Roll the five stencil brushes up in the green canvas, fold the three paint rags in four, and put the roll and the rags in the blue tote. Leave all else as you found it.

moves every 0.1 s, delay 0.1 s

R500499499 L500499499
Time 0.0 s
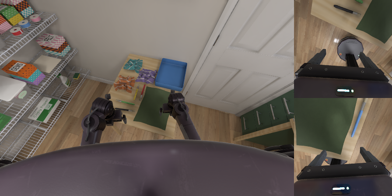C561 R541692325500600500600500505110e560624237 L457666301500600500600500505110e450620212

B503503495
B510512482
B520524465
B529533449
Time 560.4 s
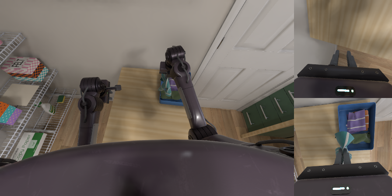C561 R534642365502597523600500491004e557617270 L450647335503594534500534406024e449623230

hold
hold
hold
hold
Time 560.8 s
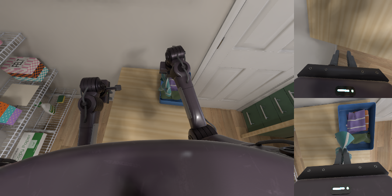C561 R534642365502597523600500491004e557617270 L450647335503594534500534406024e449623230

hold
hold
hold
hold
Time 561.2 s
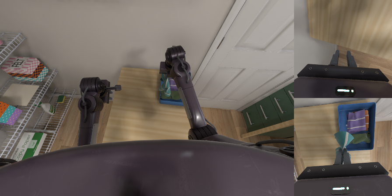C561 R534642365502597523600500491004e557617270 L450647335503594534500534406024e449623230

hold
hold
hold
hold
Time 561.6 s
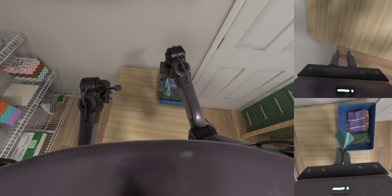C561 R534642365502597523600500491004e557617270 L450647335503594534500534406024e449623230

R502499503
R505499508
R508498514
R510497519501500500500
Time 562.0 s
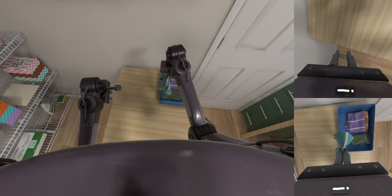C561 R536642369502597522600500491004e557616273 L450647335503594534500534406024e449624230

R513497523502500500500
R515497524
R517496524502500500500
R516495522
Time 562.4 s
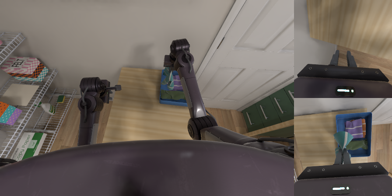C561 R543641381502597525600500491004e557612280 L450647335503594534500534406024e449623230

R516494518
R517493515501500499500
R520491514
R523488513501500500500
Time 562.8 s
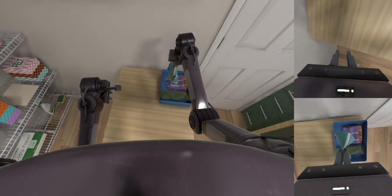C561 R551638389502597526600500491004e558608286 L450647335503594534500534406024e449623229

R525485512
R526484512501500500500
R526483512
R526483511
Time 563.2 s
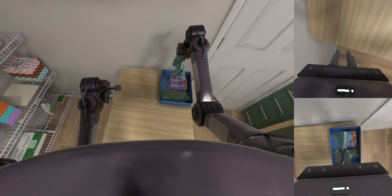C561 R560632394502596526600500492004e560603292 L450647335503594534500534406024e449623229

R525483509
R523484508
R520485507501501499500
R517487505
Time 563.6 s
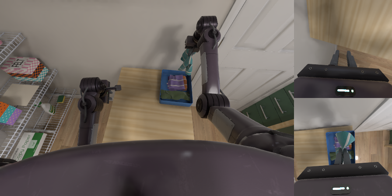C561 R571626398502596527600500491004e564598296 L450647335503594534500534406024e449623229

R511490503501500500500
R507494501
R503496500
hold
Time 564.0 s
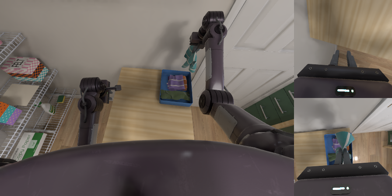C561 R574623400502596527600500491004e565596298 L450647335503594534500534406024e449623229

hold
hold
hold
hold
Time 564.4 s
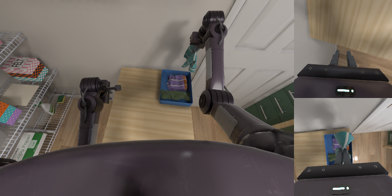C561 R574623400502596527600500491004e565596298 L450647335503594534500534406024e449623229

R500499498
hold
hold
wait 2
L500500499
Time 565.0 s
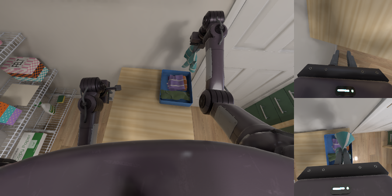C561 R575623400502596527600500491004e565596298 L450647335503594534500534406024e449623229

R499503498e500501503 L500503499e500504503
R499509498e500507503 L499509499e500510503
R500515498e500513503 L499515499e500516503
R500519499e500516502 L500520499e501519502
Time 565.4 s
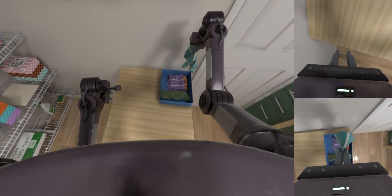C561 R574623400502596527600500491004e565597298 L450648335503594534500534406024e449625229

R500523499e500518502 L500524499e501520501
R499523499e500518502 L500524499e501520501
R499520498e500517502 L500521498e500520502
R499517498e500516503 L499517498e500520503
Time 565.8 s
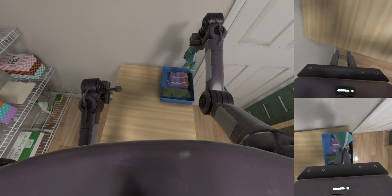C561 R574625400502596527600500491004e565597297 L450649335503594534500534406024e449624229

R500517498e500516503 L499517499e500520504
R500518499e500517503 L500519500e500520503
R499518499e500517503 L500519499e500520503
R499518499e500517503 L500519499e500520503
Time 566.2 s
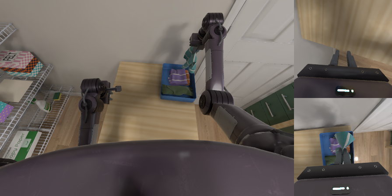C561 R574625400502596527600500491004e565597298 L450649335503594534500534406024e449625229

R500519498e501517502 L499519499e500520503
R500519498e501517502 L499519499e500520503
R500518498e500517502 L500519499e500520503
R499517499e500517503 L500518499e500520503
